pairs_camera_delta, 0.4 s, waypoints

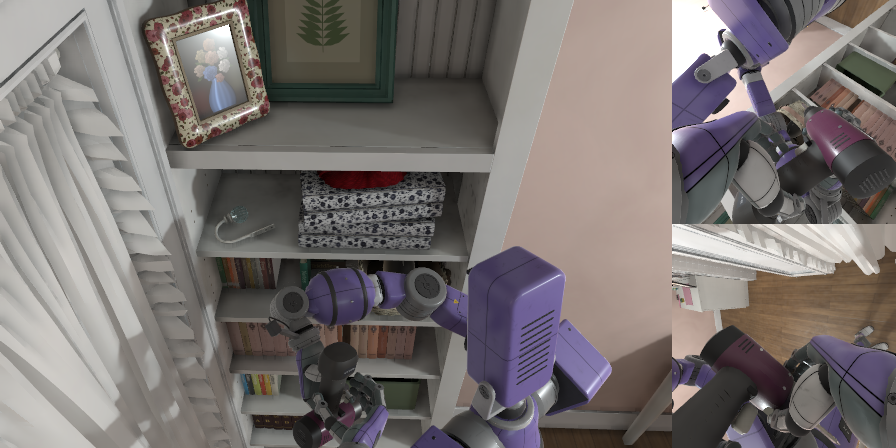R 16 341 947, 75 42 -51, -27 90 35, 42, tips 15 21 124, 23 80 125, 5 76 126, -10 43 55. L 4 289 868, -50 -46 73, -84 4 -55, 57, tips 16 -10 124, 23 -84 125, 4 -80 126, -12 -82 122. Camera 2285, -1 -74 -68

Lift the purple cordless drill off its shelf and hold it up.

R: position x=+0 y=-1 z=-1 rotation rx=-0.2 ry=-0.2 rz=+0.3 grip=-15 thumb thumb_x=+1 thumb_y=+40 thumb_z=-16 index index_x=-1 index_y=-29 index_z=-7 middle middle_x=+0 middle_y=-26 middle_z=-10 ring ring_x=+0 ring_y=+0 ring_z=+0 | L: position x=-10 y=-6 z=+4 rotation rx=-2.6 ry=+8.5 rz=+3.6 grip=-4 thumb thumb_x=-1 thumb_y=-2 thumb_z=+0 index index_x=-2 index_y=+3 index_z=+1 middle middle_x=+0 middle_y=+0 middle_z=+0 ring ring_x=+0 ring_y=+1 ring_z=+0
